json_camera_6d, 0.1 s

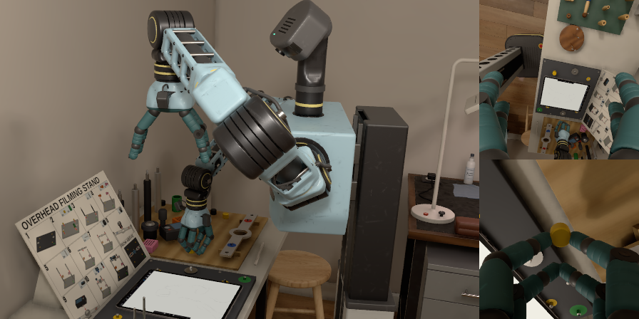R -128 262 1710, -3 95 30, 70 -20 69, 14, tips 19 -13 130, 19 17 131, -19 5 127, -19 -5 127. L -127 -15 1081, -3 95 29, -100 -5 6, 112, tips 19 66 131, 19 -66 131, -19 -66 131, -19 66 131. Base. Camera 820, 4 -96 -29
{"right": {"position": [-0.128, 0.262, 1.710], "rotation": [-0.715, -0.236, 0.658, 0.698, -0.195, 0.689], "gripper": 0.014, "thumb": [0.019, -0.013, 0.130], "index": [0.019, 0.017, 0.131], "middle": [-0.019, 0.005, 0.127], "ring": [-0.019, -0.005, 0.127]}, "left": {"position": [-0.127, -0.015, 1.081], "rotation": [-0.070, 0.292, -0.954, -0.997, -0.052, 0.058], "gripper": 0.112, "thumb": [0.019, 0.066, 0.131], "index": [0.019, -0.066, 0.131], "middle": [-0.019, -0.066, 0.131], "ring": [-0.019, 0.066, 0.131]}, "base": [0.000, 0.000, 0.000]}

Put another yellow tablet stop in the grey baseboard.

{"right": {"position": [-0.151, 0.278, 1.640], "rotation": [-0.625, -0.246, 0.741, 0.780, -0.161, 0.605], "gripper": 0.000, "thumb": [0.019, 0.012, 0.116], "index": [0.019, -0.024, 0.103], "middle": [-0.019, -0.024, 0.105], "ring": [-0.019, 0.023, 0.106]}, "left": {"position": [-0.127, -0.015, 1.081], "rotation": [-0.070, 0.293, -0.953, -0.997, -0.052, 0.057], "gripper": 0.112, "thumb": [0.019, 0.066, 0.131], "index": [0.019, -0.066, 0.131], "middle": [-0.019, -0.066, 0.131], "ring": [-0.019, 0.066, 0.131]}, "base": [0.000, 0.000, 0.000]}
